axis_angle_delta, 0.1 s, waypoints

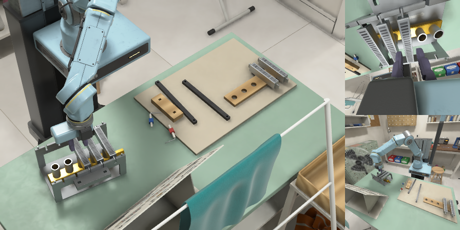R 532 -318 127, 0 0 -100, -21 -98 0, 27. Camera 1408 -803 1369, -48 45 -75, 66 75 3

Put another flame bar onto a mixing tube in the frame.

position: 0.7 6.0 2.1; rotation: 0.85 -0.50 -0.18 0.4
